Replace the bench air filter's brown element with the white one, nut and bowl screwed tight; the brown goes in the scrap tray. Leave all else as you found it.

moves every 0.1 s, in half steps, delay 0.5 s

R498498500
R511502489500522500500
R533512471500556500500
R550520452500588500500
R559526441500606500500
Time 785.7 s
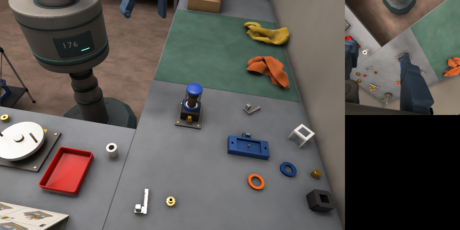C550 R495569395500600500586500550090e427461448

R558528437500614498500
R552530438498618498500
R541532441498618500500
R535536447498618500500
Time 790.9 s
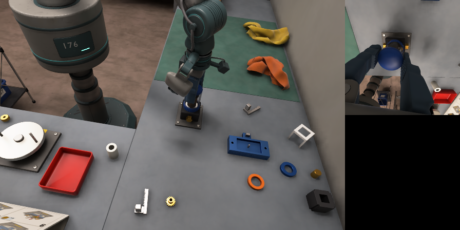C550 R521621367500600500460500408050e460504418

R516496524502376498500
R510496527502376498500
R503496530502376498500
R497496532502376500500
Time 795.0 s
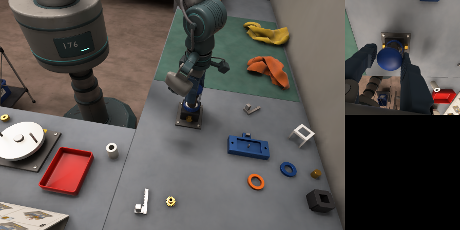C550 R521620366500600500459500409055e460503419

R518498498500406500500
R524498502500380500500
R524498506500376500500
R521498512500376500500
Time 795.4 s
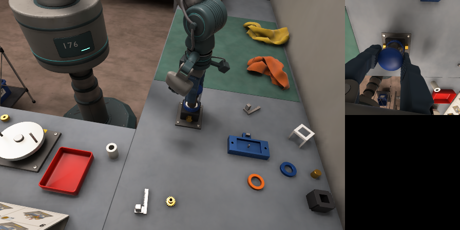C550 R521620366500600500460500408050e460504419

R519498518502376500500
R514498523502376500500
R510498525502376500500
R504498528502376500500
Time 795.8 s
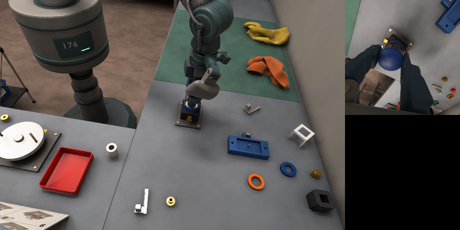C550 R525620366500600500534500406050e462507419

R497498530502376500500
R491498529502376500500
R486498527502376500500
R480498524502376500500
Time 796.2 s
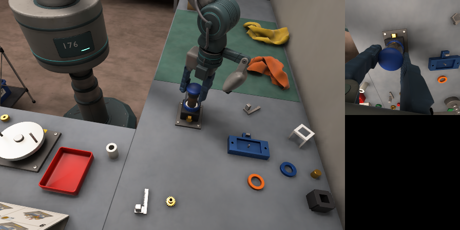C550 R529620370500600500594500466050e464507421

R476498520502376500500
R473498514502376500500
R469498509500376500500
R470498503500376500500
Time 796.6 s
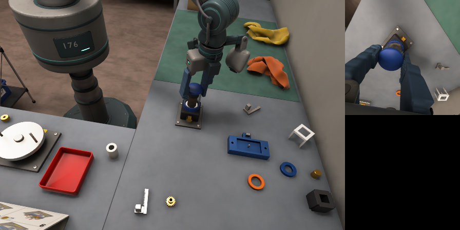C550 R529620375500600500586500552050e464504424

R468498497500378502500
R471498491500378502500
R473498486500376502500
R478498480500376502500
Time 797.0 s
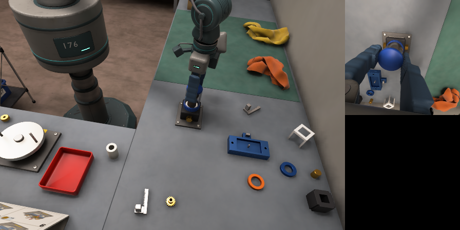C550 R525620378501600500514500599050e462500425

R482498478500376502500
R488498475500376500500
R494498473498376500500
R500498474498376500500
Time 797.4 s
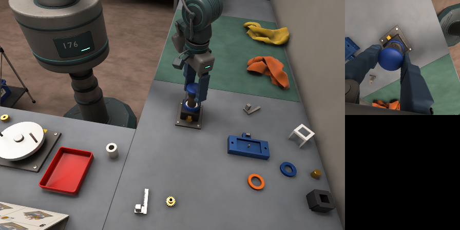C550 R519620377501600500433500574050e459497424

R504498476498384500500
R503498484498424500500
hold
hold
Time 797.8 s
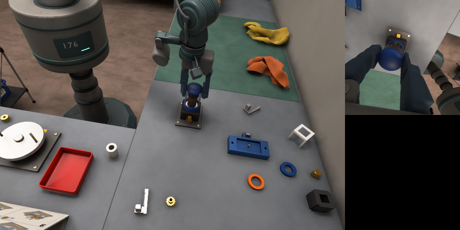C550 R517620372500600501400500495050e458499421

hold
R494498497498500500510
R492498497498508500509
R487498507498548500500
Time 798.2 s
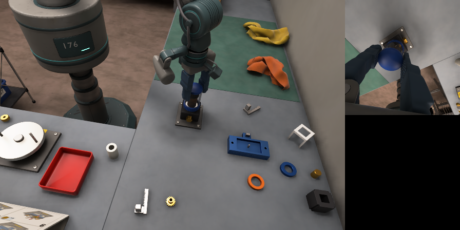C550 R518620369499600501418500443050e458501420

R484498519498594500500
R489494529498620500500
R497496532500624500500
R503496530500624500500
R509498529500624500500
R516496525500626500500
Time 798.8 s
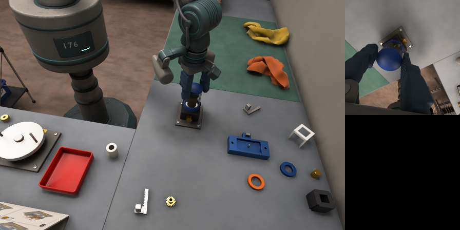C550 R517620369500600501407500462059e458499420

R520498522500626500500
R525498514500624500500
R527498510500624500500
R528496502500624500500
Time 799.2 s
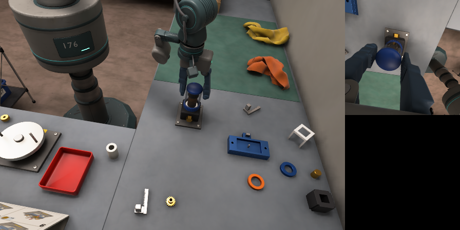C550 R517620375500600500412500547059e458497424

R526496496500624500500
R525498488500624498500
R524496484500624498500
R518496478500624500500
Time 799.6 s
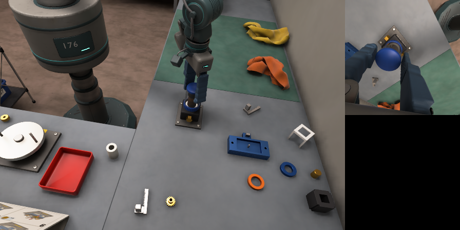C550 R522620379499600500480500598059e461499425

R512496475498624500500
R502498472498624500500
R494498473498616498500
R494496481500576498500
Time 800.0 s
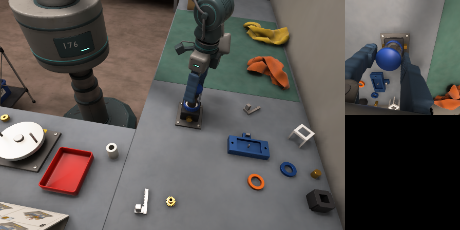C550 R528620378500600500563500578059e464503424

R497496494500530500500
hold
hold
R498498502498500500484
